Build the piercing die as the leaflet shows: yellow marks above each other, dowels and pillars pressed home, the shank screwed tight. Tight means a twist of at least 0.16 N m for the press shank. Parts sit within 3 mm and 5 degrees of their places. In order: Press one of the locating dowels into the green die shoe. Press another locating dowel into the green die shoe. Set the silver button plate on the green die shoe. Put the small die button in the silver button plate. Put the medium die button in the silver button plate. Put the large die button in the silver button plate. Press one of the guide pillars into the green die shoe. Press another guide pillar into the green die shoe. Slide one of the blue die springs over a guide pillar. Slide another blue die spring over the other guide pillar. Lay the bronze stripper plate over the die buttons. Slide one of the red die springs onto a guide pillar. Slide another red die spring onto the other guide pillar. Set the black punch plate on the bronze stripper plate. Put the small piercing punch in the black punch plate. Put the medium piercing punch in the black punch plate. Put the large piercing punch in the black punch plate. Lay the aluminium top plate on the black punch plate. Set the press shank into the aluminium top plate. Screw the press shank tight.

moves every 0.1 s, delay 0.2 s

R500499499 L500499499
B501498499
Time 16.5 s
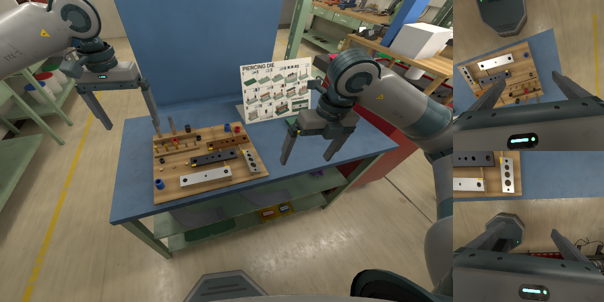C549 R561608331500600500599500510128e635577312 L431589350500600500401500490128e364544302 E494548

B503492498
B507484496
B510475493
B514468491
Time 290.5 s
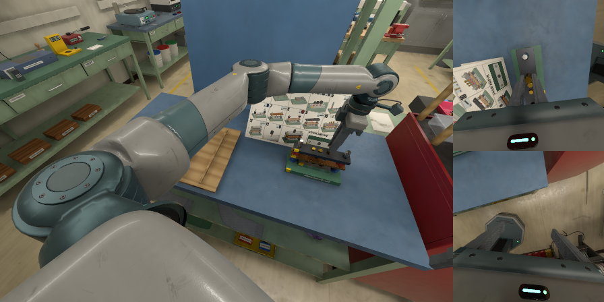C549 R617606252500600500574500433128e652574184 L601629360500600500465500406019e515562362 E542548

L499510500
hold
hold
hold
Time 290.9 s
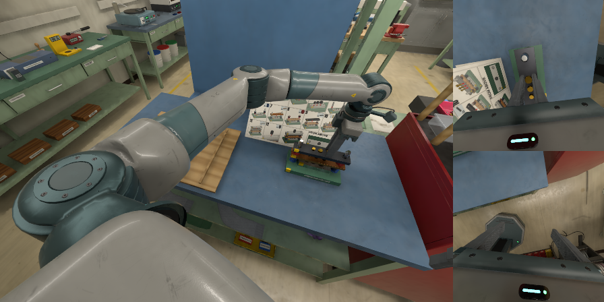C549 R617606252500600500574500433128e652574184 L601633360500600500465500406019e515564362 E542548

hold
L498500500500500500540
L498500500500500500540
L498500500500500500540
hold
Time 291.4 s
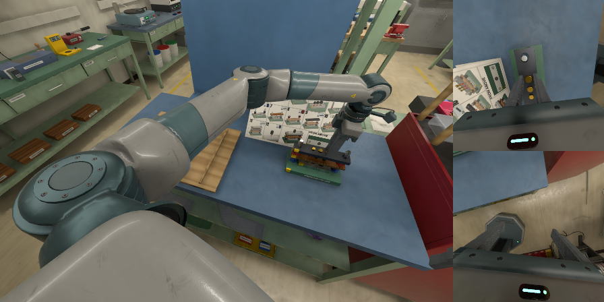C549 R617606252500600500574500433128e652574184 L601633360500600500465500406058e515564362 E542548

hold
hold
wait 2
L499492500
L498484500500499500500
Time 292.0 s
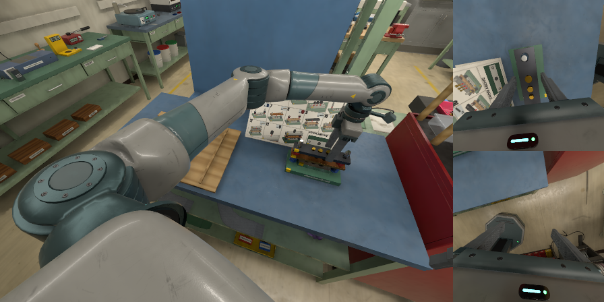C549 R617606252500600500574500433128e652574184 L601633360500600500465500406067e515564362 E542548

L495472500500497500500
L489464499500494500500
L479462500500487500500
L468466500500481500500
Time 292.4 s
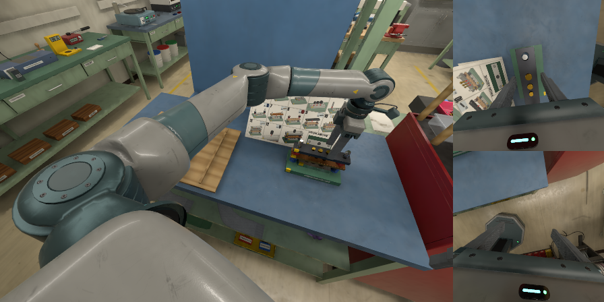C549 R617606252500600500574500433128e652574184 L600627360500600500468500405067e514561363 E542548

L457475501500476500500
L451484501499475500500
L448492501499474499500
L447497501499474500500
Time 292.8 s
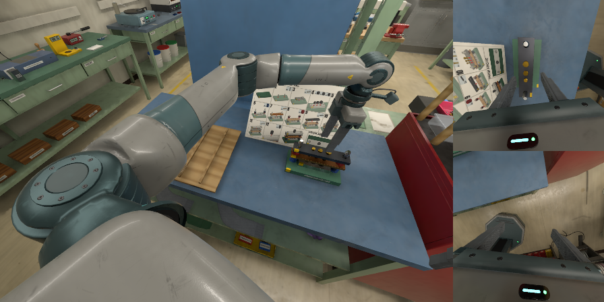C549 R617606252500600500574500433128e652574184 L589618360500600501489501401067e504557369 E542548

L446502501499473500500
L446504501499473500500
L446505501499473500500
L446505501499473500500
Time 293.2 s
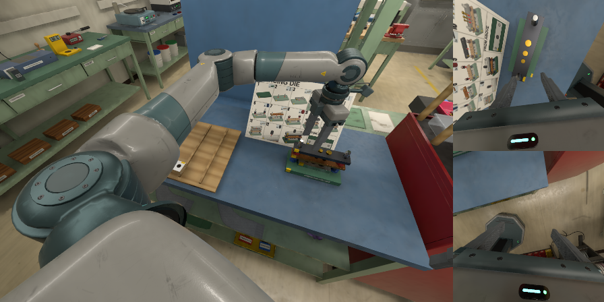C549 R617606252500600500574500433128e652574184 L574618361501600500517500402067e489558375 E542548

L446506501499474500500e451504509
L447506501499474501500e452503507
L447505501499474501500e452503505
L447505501499473500500e452503503
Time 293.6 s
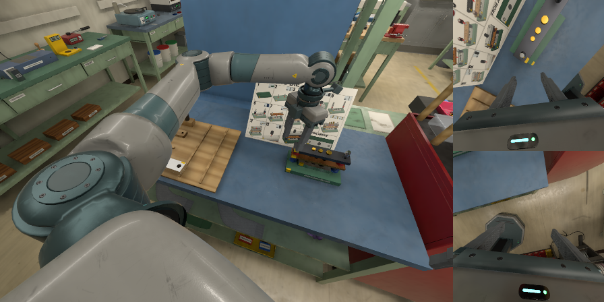C549 R617607252500600500574500433128e652575184 L558620361502600500545499410067e473560378 E542548

L447506501499473500500e449503502
L447506501499473500500
L447505501499474500500
L447505501499474500500
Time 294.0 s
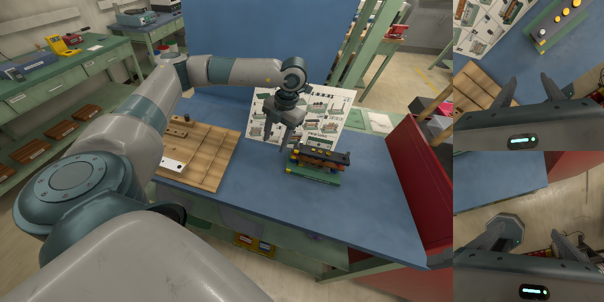C549 R617607252500600500574500433128e652575184 L542623362502600500568498427067e457561379 E542548

L447505501499474500500
L447505500499473500500
L447505500499473501500
L447505500499473501500
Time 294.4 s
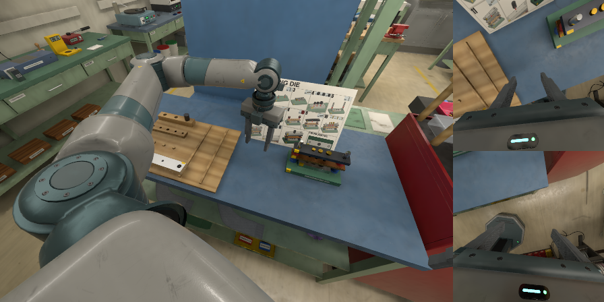C549 R617607252500600500574500433128e652575184 L526624363503600500586497449067e440562377 E542548

L447506501499474501500
L447506501499474500500
L447506501499474500500
L447505501499473500500
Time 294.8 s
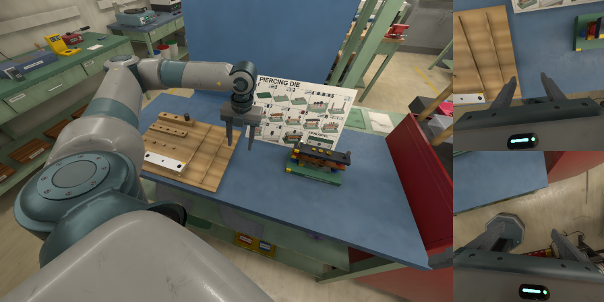C549 R617607252500600500574500433128e652575184 L510626363503600500597497475067e423562373 E542548

L448505500498473500500
L448505500498473500500
L448505500499474500500
L447505500499474501500
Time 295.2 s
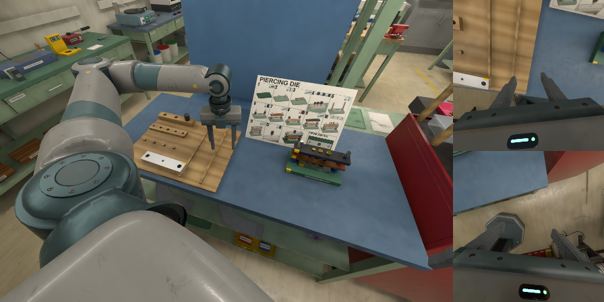C549 R617607252500600500574500433128e652575184 L494628364503600499600497504067e406560365 E542548

L447505500499474501500
L448505501499473500500
L448505500499473500500
L448505501499473500500
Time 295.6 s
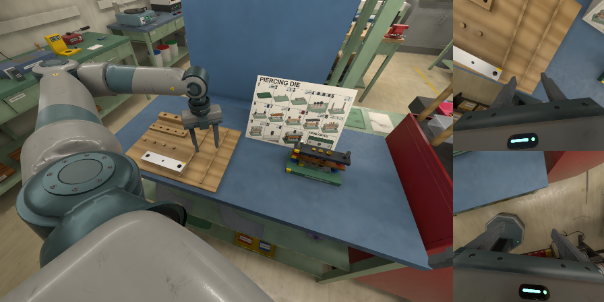C549 R617607252500600500574500433128e652575184 L478630364503600499595497532067e391557355 E542548

L447505500499473500500
L447505500499474500500
L448505500499474500500e466488459
L448505500499474501500
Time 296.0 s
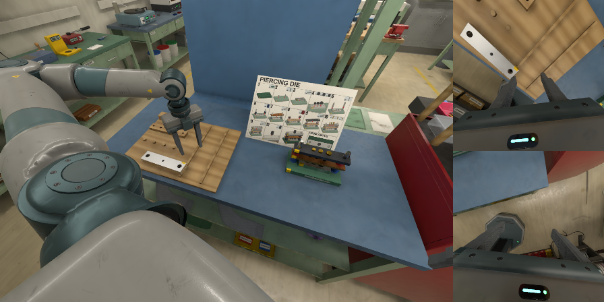C549 R617607252500600500574500433128e652575184 L462632365504600499582497558067e378553342 E542548

L448505501499473501500
L448507501499473500500
L450510500499474500500
L454513500499476500500
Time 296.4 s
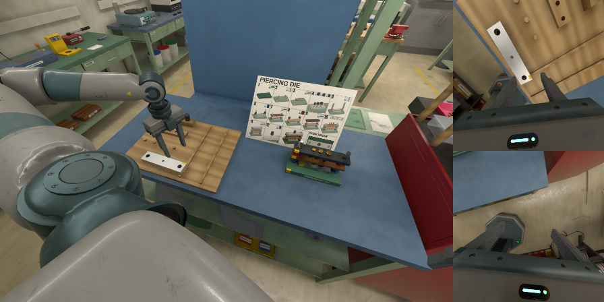C549 R617607252500600500574500433128e653575184 L446635366504600498562499578067e368549329 E542548

L463518499499480500500
L472521500499485501500
L483521500
L491517500
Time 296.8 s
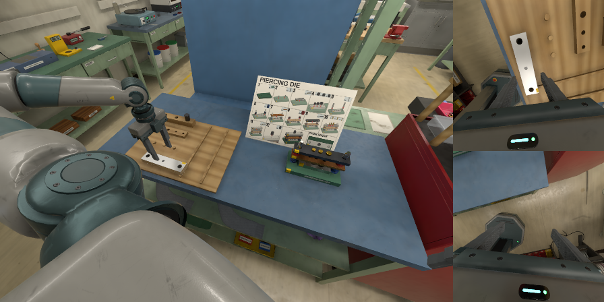C549 R617607252500600500574500433128e653575184 L433640366505600498542500591067e364546321 E542548

hold
hold
L499501498
L500500498
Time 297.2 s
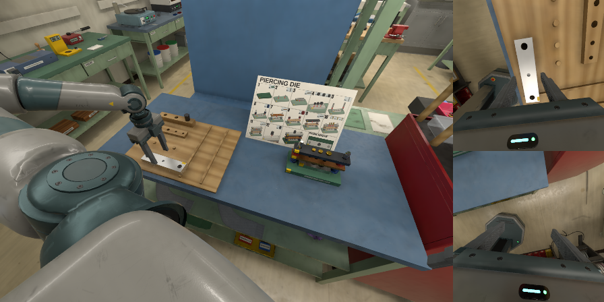C549 R617607252500600500574500433128e653575184 L431644366504600498539500592067e364546321 E542548

hold
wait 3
L501499499
L502499498
hold
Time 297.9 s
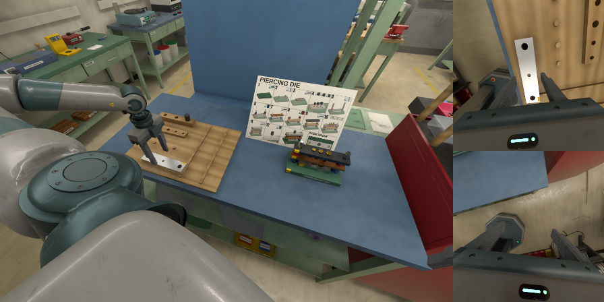C549 R617607252500600500574500433128e653575184 L431644366504600498539500592067e364546321 E542548

hold
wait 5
L500502500
L500507500
L500515500
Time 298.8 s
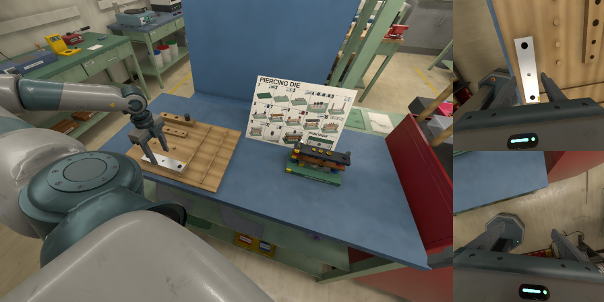C549 R617607252500600500574500433128e653575184 L432645366504600498539500592067e364546321 E542548

L501522499
L501525499
L501525498
L501519499e504508508
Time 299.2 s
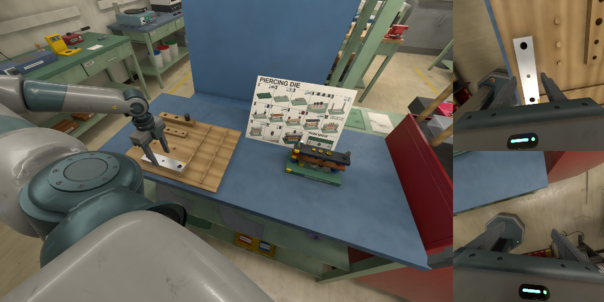C549 R617607252500600500574500433128e653575184 L432649366504600498539500592067e365547324 E542548

L500514499e502507505
L500507499e500503502
hold
hold
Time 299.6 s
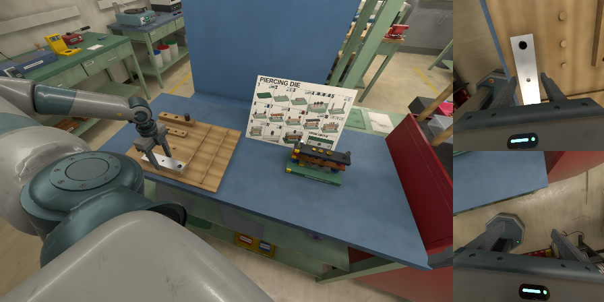C549 R617607252500600500574500433128e653575184 L432655366504600498539500592067e366548326 E542548

hold
hold
L500499499500500500460
L500499499500500500460
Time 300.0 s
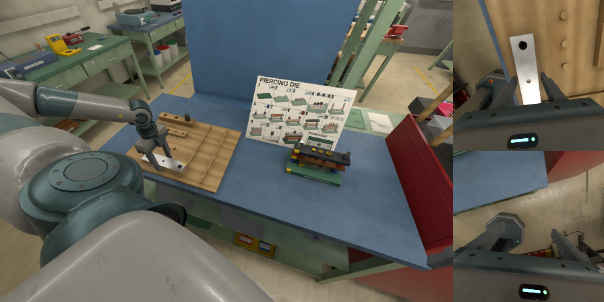C549 R617607252500600500574500433128e653575184 L432657366505600498539500592067e366549326 E542548

L500499499500500500460
L500499499500500500490
L500499499500500500490
L500499499500500500490
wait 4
L500492499
L502485499
L506473499501505500500
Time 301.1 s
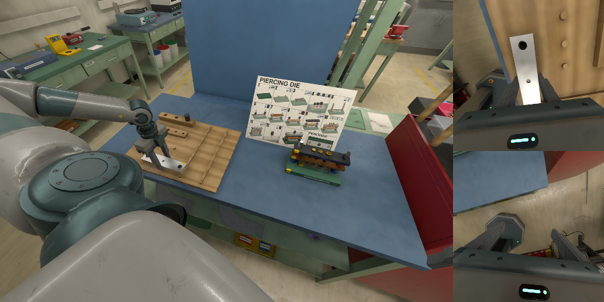C549 R617607252500600500574500433128e653575184 L432657366504600498539500592050e366549326 E542548

L513464498501511500500
L523459498502517499500
L532462498501522499500
L539468499501524500500
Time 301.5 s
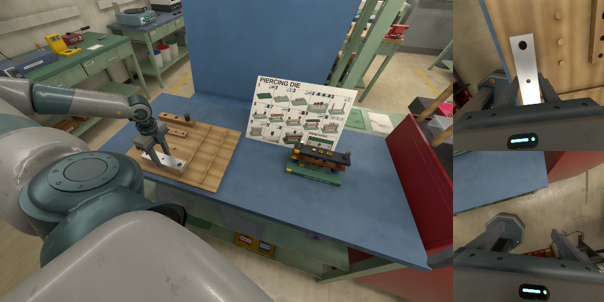C549 R617607252500600500574500433128e653575184 L434650366504600498545500589050e366548325 E542548

L544475498501526500500
L547480498501526500500
L549483498502526499500
L550485497502526499500
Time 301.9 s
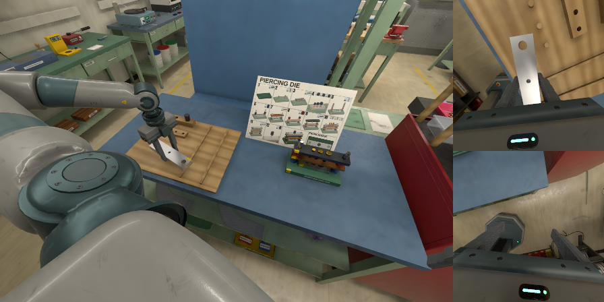C549 R617607252500600500574500433128e653575184 L446640366504600498566499575050e370550332 E542548

L550486497502527499500
L550487497501527500500
L550487498501527500500
L550487498501526500500
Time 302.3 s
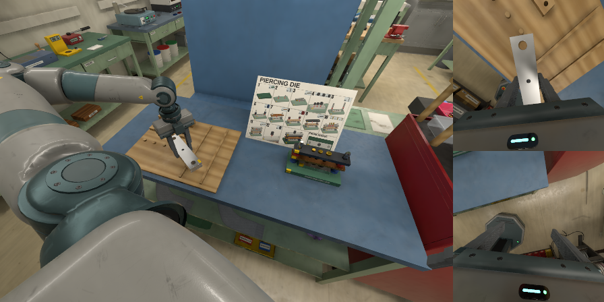C549 R617607252500600500574500433128e653575184 L461637365504600499585497553050e379554344 E542548

L550487498501526500500
L550487497501526500500
L550487497501526499500
L550487497501526499500
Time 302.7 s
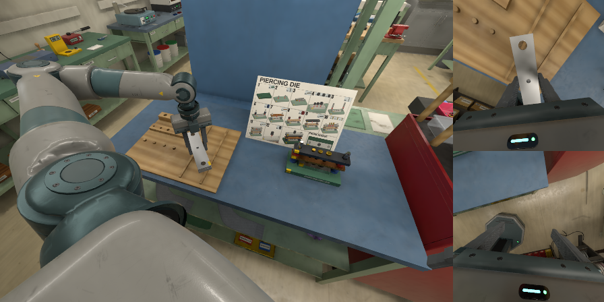C549 R617607252500600500574500433128e652575184 L476634365503600498596498527050e392558356 E542548

L550487497501526499500e549506531
L550487498501526500500e551505530
L550487498501526500500e552503528
L550487497501527500500e554501526
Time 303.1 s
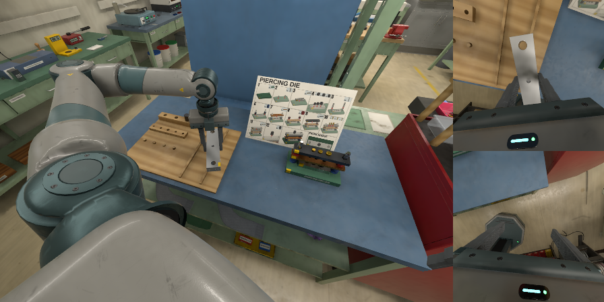C549 R617607252500600500574500433128e652575184 L491630364503600498600497499050e406561365 E542548

L550487497502526499500
L550487497502526499500
L549487498502526500500
L549487498501527500500
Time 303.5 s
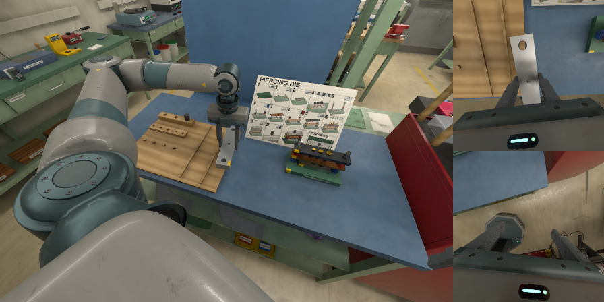C549 R617606252500600500574500433128e652575184 L507626364502600499596497471050e422560373 E542548

L550487498501527500500
L550487497501526500500
L550487497501526500500
L550486497501526499500
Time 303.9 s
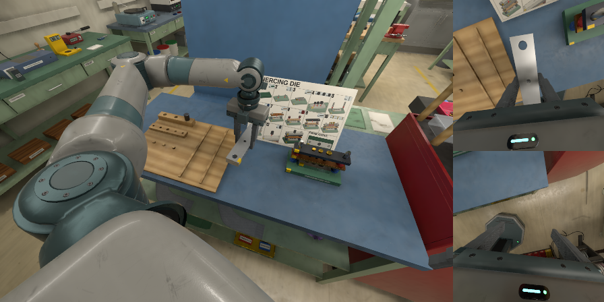C549 R617606252500600500574500433128e652575184 L522623364502600499583498445050e439560377 E542548

L549486498501526499500
L549487498501526499500
L549487498501526500500
L550487498501526500500
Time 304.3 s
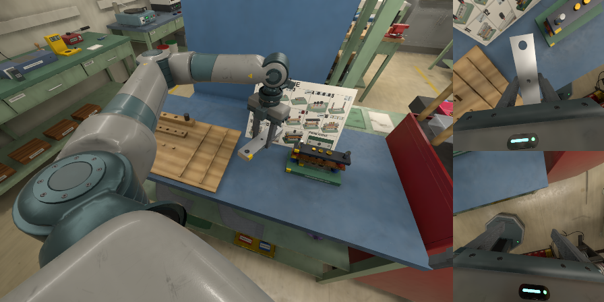C549 R617606252500600500574500433128e652575184 L537620363501600499565498424050e455560379 E542548

L550487498501526500500
L549487498501526500500e552492495
L549487498501527499500e552492493
L549487497501527499500e549491492
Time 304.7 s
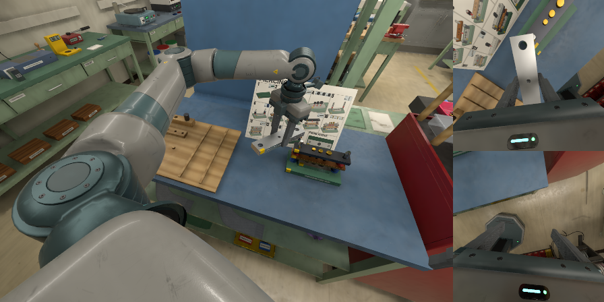C549 R617606252500600500574500433128e652575184 L553617363501600499541499409050e471558378 E542548

L549487498501526499500e551491489
L549487498501526500500e552493487
L549487498501526500500e551493486
L549491498500526500500e552494482
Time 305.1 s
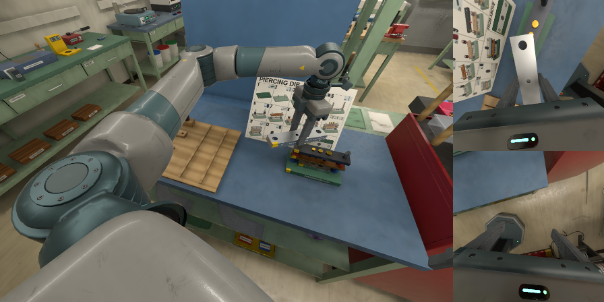C549 R617606252500600500574500433128e652574184 L568614362501600500513500401050e486555375 E542548

L548494498500526499500e549496482
L545500498501525499500e548498481
L541506498501523499500e543502481
L532515499501517499500e535506484
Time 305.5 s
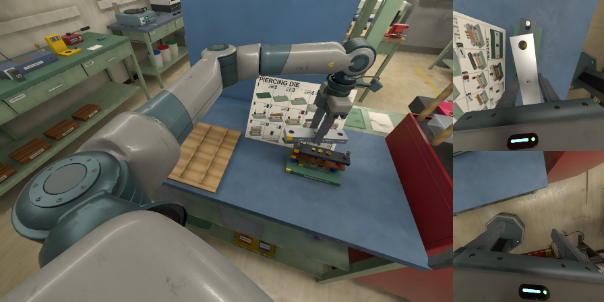C549 R617607252500600500574500433128e652575184 L584612362500600499485499401050e501554370 E542548

L523521499501511500500
L513521500
L505517500
L501509500500501499500
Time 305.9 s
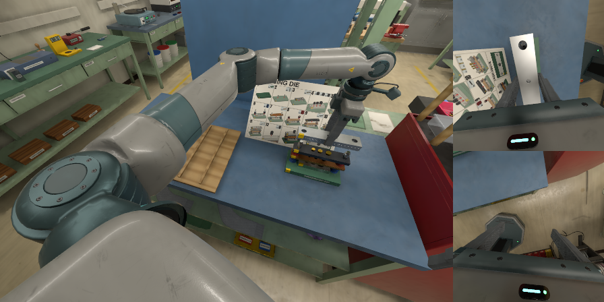C549 R617607252500600500574500433128e651575184 L594618362500600500467500406050e509556366 E542548

hold
hold
hold
hold
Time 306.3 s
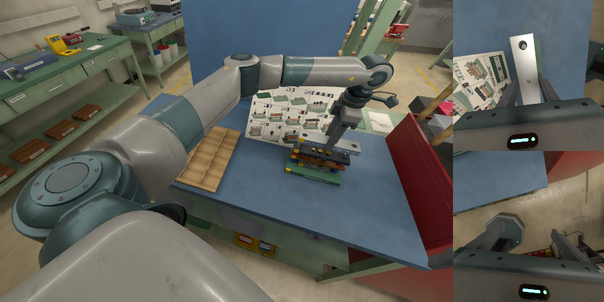C549 R617607252500600500574500433128e651575183 L595621362500600500466500406050e509558366 E542548

hold
hold
L497497500
hold
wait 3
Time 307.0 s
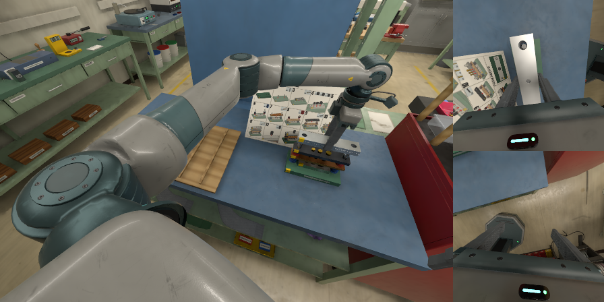C549 R617607252500600500574500433128e651575183 L595622362500600500466500406050e509558366 E542548

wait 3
L498501500
L498506499
L497510499
L498512499
L498516500500500500500
L498521500
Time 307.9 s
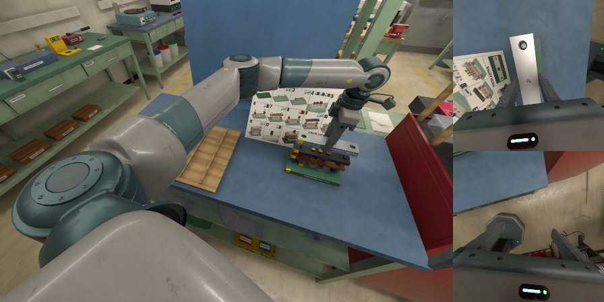C549 R617607252500600500574500433128e651575183 L595624362500600500466500406050e509560366 E542548

L498520500
L498516500
L498509500
hold
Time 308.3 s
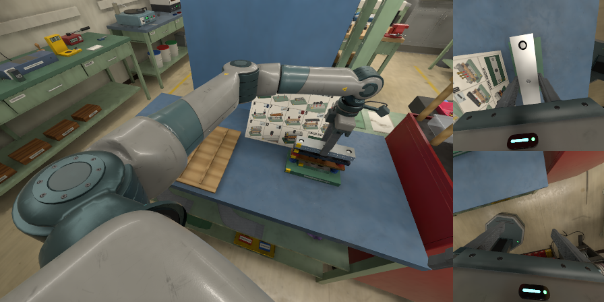C549 R617607252500600500574500433128e651575183 L595631362500600500466500406050e509563366 E542548

hold
hold
L498501500500500500515
L498501500500500500511
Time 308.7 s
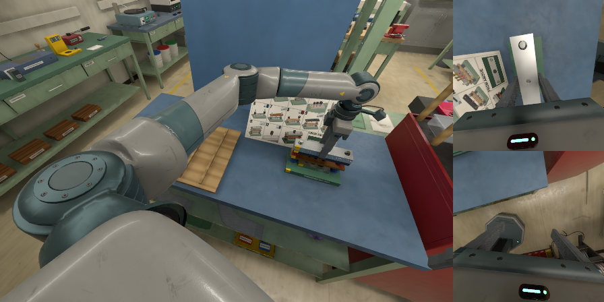C549 R617607252500600500574500433128e651575184 L595633362500600500466500406050e509564366 E542548

hold
L499500499
hold
hold
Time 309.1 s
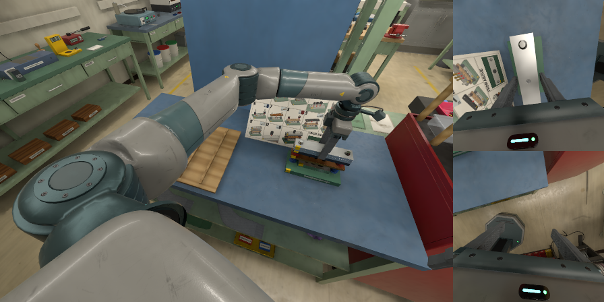C549 R617607252500600500574500433128e652575184 L595633362500600500466500406061e509564366 E542548

hold
hold
L498492500
L498484500
L495471502
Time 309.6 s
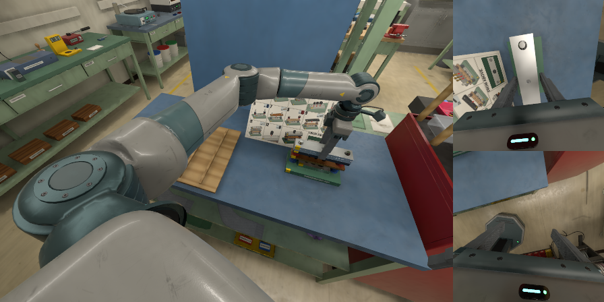C549 R617607252500600500574500433128e652575184 L595633362500600500466500406061e509564366 E542548

L489463504500499500500
L475463511
L461469519500498500500
L446482526499497500500
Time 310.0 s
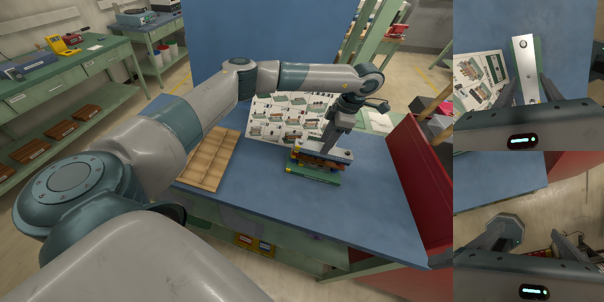C549 R617607252500600500574500433128e651575184 L592623363500600500466501406061e507559368 E542548

L437492531499496500500
L431499533
L430503534500496501500
L429504534500496501500
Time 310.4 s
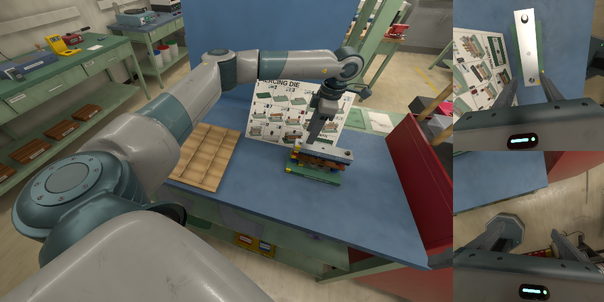C549 R617607252500600500574500433128e652575184 L575619372501600500469500405061e490558374 E542548

L429505533500496501500
L429505533
L429505533500497500500
L429505534500496500500
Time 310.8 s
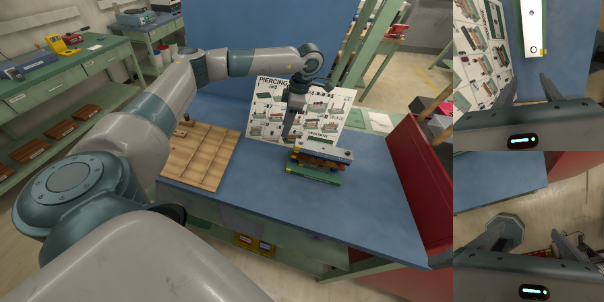C549 R617607252500600500574500433128e652575183 L554621383500600500473500404061e469559379 E542548

L429505534500496500500
L429505534499496501500
L429505534499496501500e442497493
L429505533500496501500e445497491
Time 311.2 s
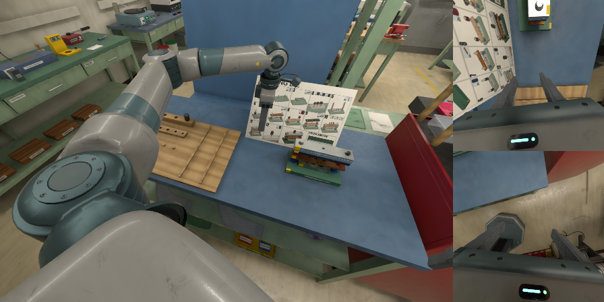C549 R617607252500600500574500433128e652575183 L533623393501600500477500403061e448560379 E542548

L429504534500496500500
L430504533500497500500
L430505533500497500500
L430505533500497501500
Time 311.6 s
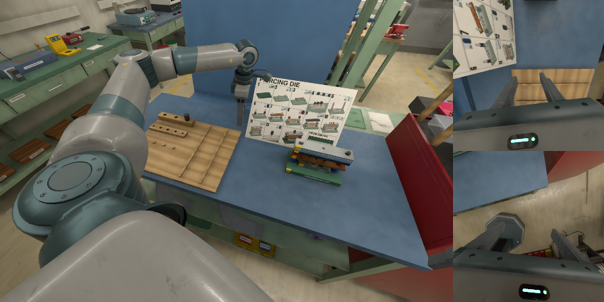C549 R617607252500600500574500433128e652575184 L511624404500600500481500402061e431559375 E542548

L430505534501496501500
L430504534501496501500
L429505534501496500500
L429505533500496500500
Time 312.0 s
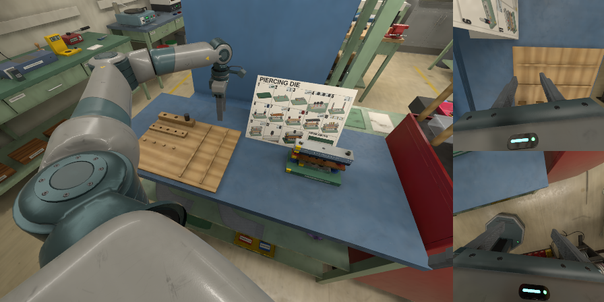C549 R617607252500600500574500433128e652575184 L490626415500600500484500401061e417559371 E542548

L430504533500496500500
L432504532
L435505531501497501500
L442507527501497501500
